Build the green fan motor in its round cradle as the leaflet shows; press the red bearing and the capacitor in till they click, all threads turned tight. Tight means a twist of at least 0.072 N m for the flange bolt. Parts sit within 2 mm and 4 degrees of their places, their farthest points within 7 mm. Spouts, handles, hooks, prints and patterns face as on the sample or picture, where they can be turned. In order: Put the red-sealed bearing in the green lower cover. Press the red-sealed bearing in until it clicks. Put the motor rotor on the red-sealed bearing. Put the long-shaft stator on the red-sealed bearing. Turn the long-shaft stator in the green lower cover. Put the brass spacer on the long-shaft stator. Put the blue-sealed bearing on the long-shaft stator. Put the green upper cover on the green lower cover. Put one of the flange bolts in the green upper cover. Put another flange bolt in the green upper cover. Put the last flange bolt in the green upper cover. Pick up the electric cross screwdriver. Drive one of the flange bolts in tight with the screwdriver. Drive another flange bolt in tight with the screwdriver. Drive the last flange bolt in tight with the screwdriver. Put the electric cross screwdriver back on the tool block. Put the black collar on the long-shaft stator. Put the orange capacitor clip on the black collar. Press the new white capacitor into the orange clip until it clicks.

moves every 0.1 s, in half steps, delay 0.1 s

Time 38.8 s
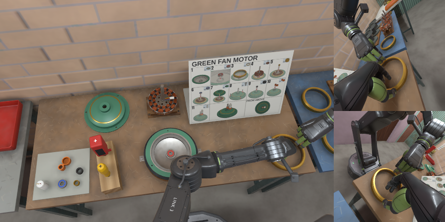C563 R639738340500600500411500454027t515526624i524568625m506568625r490540566l479539559e664666285 L608740324500600500411500454016t515474625i515432626m506456574r491460566l479461560e513685294

R501534507 L490534506
R500528504 L495528502
R500520500 L497522496
R497514496 L498514495
L499506497
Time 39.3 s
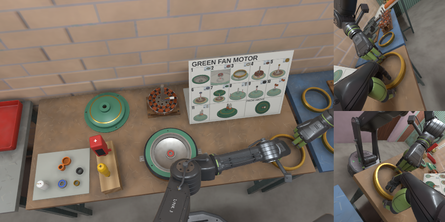C563 R639746342500600500411500454027t515526624i524568625m506568625r490540566l479539559e660670288 L606748325500600499411500454016t515474625i515432626m506456574r491460566l479461560e513689292

hold
hold
R498498499
hold
hold
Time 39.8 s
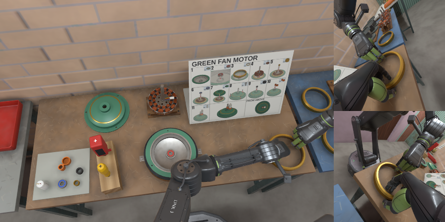C563 R639747342500600500411500454027t515526624i524568625m506568625r490540566l479539559e660671289 L606749325500600500411500454016t515474625i515432626m506456574r491460566l479461560e513689292

Rt500505500i500495500m500495500 Lt500494500i501506500
hold
Ri500495500m500495500 Li500506500
Rt500504500i500495500m500495500 Lt500495500i500506500
Rt500504500i500495500m500495500 Lt499495500i500506500
Rt500504500i500495500m500495500 Lt500495500i501506500
